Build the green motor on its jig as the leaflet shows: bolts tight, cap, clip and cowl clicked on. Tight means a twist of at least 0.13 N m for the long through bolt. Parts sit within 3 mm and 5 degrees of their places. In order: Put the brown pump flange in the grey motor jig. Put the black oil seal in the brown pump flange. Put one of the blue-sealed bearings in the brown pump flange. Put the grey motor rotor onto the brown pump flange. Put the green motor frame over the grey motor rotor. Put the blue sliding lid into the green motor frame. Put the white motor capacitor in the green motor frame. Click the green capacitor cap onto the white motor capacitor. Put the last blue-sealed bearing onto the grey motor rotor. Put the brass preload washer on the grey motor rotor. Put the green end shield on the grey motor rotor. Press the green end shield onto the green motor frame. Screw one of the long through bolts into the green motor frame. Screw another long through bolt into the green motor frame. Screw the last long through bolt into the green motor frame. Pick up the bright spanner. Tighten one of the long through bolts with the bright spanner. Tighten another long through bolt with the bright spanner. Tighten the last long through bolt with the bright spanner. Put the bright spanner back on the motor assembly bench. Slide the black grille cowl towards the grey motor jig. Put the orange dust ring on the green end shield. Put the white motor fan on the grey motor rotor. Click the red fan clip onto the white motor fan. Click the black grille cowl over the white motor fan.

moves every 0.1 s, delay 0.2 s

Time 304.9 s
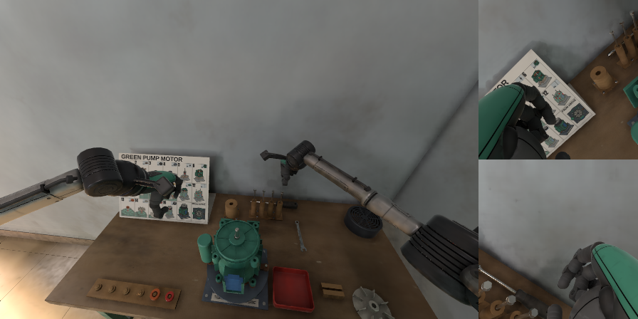C534 R541618385500600500511500599010t518529607i518565608m506543574r490540566l479539560e580567285 L451592331500600500475500403021t517478606i517428607m507457574r490460566l479461560e376554257

hold
hold
hold
R502509499
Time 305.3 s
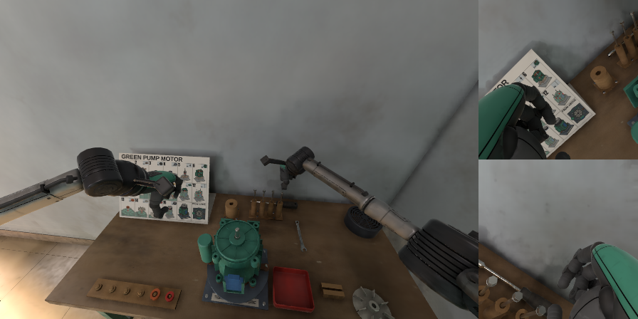C534 R542622384500600500510500600010t518529607i518565608m506543574r490540566l479539560e580569285 L451592331500600500475500403021t517478606i517428607m507457574r490460566l479461560e376554257

R505519497
R505524496
R504522498
R502519499
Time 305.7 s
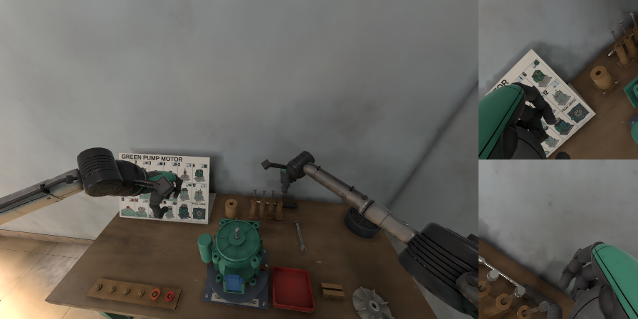C534 R543627384500600500510500600010t518529607i518565608m506543574r490540566l479539560e580570284 L451592331500600500475500403021t517478606i517428607m507457574r490460566l479461560e376554257

R501515499
R499509499
hold
hold
